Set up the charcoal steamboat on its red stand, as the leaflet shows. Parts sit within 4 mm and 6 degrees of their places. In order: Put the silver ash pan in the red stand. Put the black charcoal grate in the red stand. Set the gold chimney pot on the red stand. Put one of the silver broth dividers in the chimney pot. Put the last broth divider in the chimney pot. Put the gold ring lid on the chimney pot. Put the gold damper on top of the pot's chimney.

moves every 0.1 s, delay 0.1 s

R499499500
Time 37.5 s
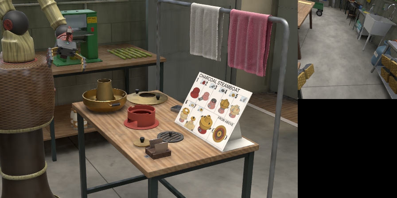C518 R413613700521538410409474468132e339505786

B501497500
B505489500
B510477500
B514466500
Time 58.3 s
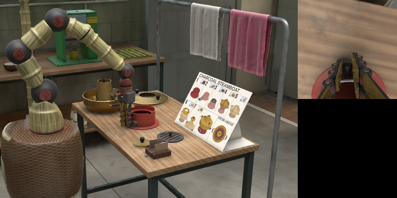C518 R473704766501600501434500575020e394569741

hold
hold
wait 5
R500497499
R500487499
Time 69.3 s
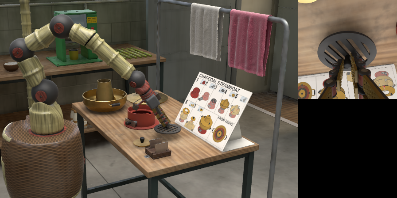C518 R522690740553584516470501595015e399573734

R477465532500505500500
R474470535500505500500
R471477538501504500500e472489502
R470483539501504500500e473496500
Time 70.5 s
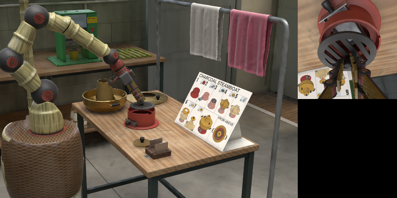C518 R490677781554583509483501598015e373565735

hold
hold
hold
hold
R499497497
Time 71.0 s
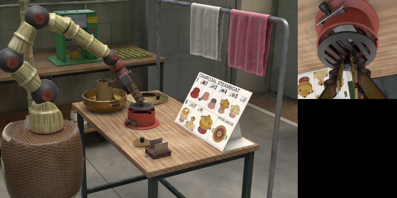C518 R490678782554584509482500598015e373565735

hold
hold
hold
R498500500501500499500
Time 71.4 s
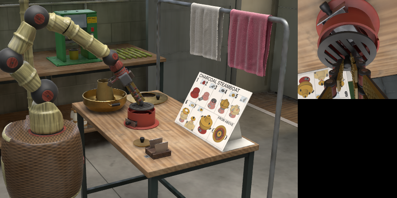C518 R490677781554584509482500598015e373565735

R498503501502500499500
R498507500
R498509499
R498510499
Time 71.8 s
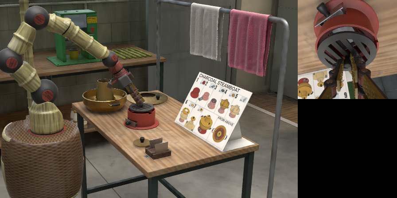C518 R489680782555583511482499598015e373566735

R499509499
R499507499
R499505498
R499504499
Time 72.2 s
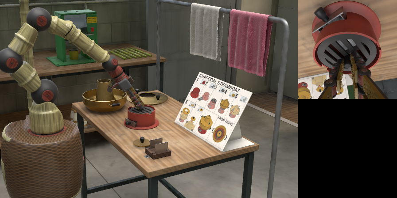C518 R489685782555583511482499598015e375568736

R499503499
hold
hold
hold
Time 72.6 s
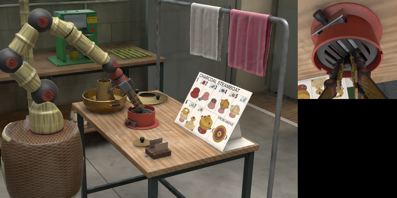C518 R489687782555583511482499598015e376569736

R499499499500500500540
R500499499500500500540
R499499499500500500540
R499499499500500500540
R499499499500500500540
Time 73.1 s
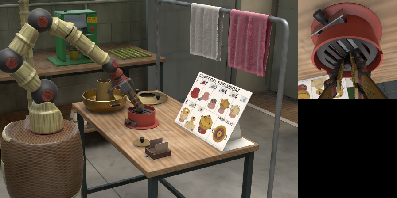C518 R489687782555583511482499598016e376569736

R499499499500500500540
R499498498500500500540
R500498498500500500540
R500499499500500500540
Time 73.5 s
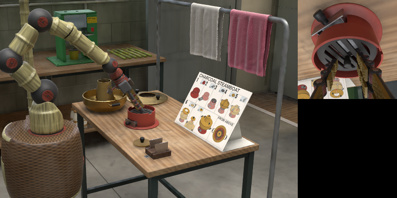C518 R489687782555583511482499598046e376569736

R499499499500500500540
R499499499500500500540
R499498499501500500540
hold
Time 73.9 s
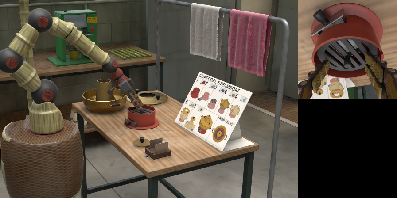C518 R489687782554583511482499598082e376569736

R499498499500500500500
hold
hold
hold
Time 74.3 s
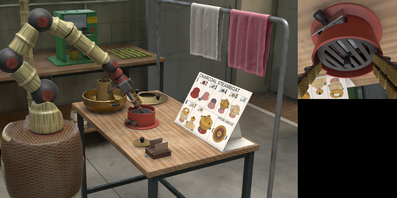C518 R489687782554583511482499598108e376569736

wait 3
R496493499
R491484499
R484475506
R477471518
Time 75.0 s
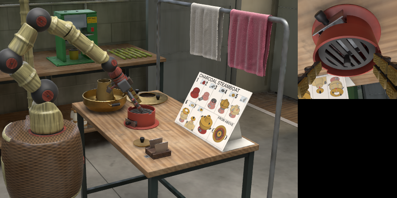C518 R487684782554583511482499598108e374568735

R474471528500499500500
R472473532500498501500
R471476534500494501500
R470478535500489502500
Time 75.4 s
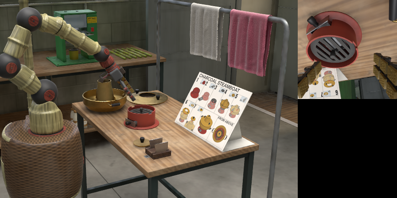C518 R476673792555583511481499598108e366567728

R469480535500485503500
R469481536500484503500
R469482537499484502500
R469483538499484502500e504496497
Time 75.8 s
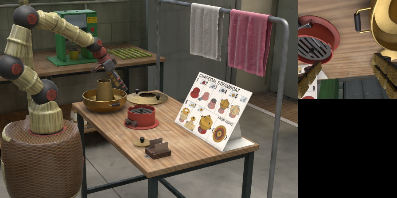C518 R463664808550584520463500593108e364564724

R468485538500487502500e506498498
R468486537501492502500e509498501
R468487537e512497507
R469490537e514498512
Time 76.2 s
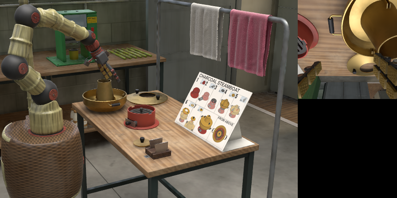C518 R449658824544585528447500585108e367563722

R471494535500499500500e513499515
R475498530e511500516
R480501522
R487504513
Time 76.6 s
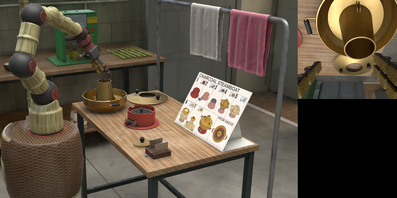C518 R437655839544586527446501584108e372562728

R493503507
R496501502
hold
hold
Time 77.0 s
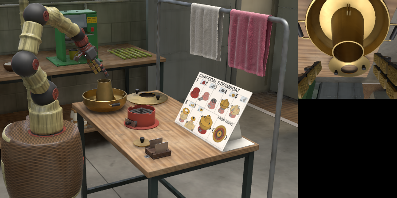C518 R433657844543586528446500584108e374563731

hold
R500508500
R501517500501500501500
R502520501
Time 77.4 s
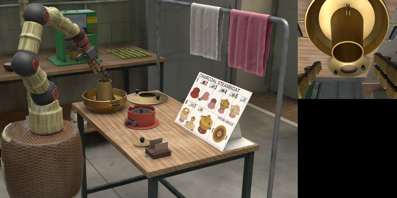C518 R433658844543586528446500584108e374563731

R503517501
R503513501
R503509501
R502504500
